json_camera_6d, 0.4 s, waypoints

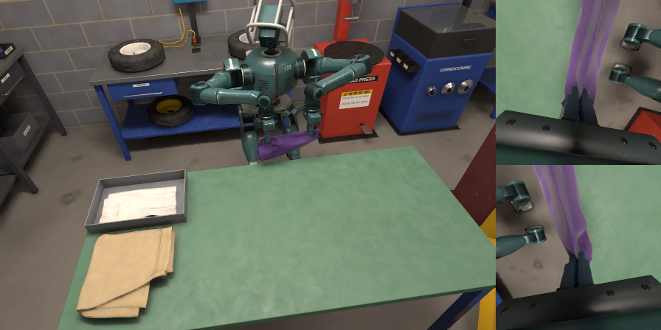R 88 -115 1382, 7 75 66, 17 64 -74, 3. L 281 -147 1403, 5 75 66, -17 -64 75, 4. Base. Camera 1823, -5 -73 -69
{"right": {"position": [0.088, -0.115, 1.382], "rotation": [0.982, -0.167, 0.086, 0.175, 0.645, -0.744], "gripper": 0.003}, "left": {"position": [0.281, -0.147, 1.403], "rotation": [-0.984, 0.152, -0.096, -0.172, -0.644, 0.745], "gripper": 0.004}, "base": [0.000, 0.000, 0.000]}

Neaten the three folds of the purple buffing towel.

{"right": {"position": [0.093, -0.117, 1.390], "rotation": [0.990, -0.131, 0.060, 0.133, 0.669, -0.731], "gripper": 0.000}, "left": {"position": [0.288, -0.142, 1.404], "rotation": [-0.990, 0.128, -0.060, -0.131, -0.673, 0.728], "gripper": 0.000}, "base": [0.000, 0.000, 0.000]}
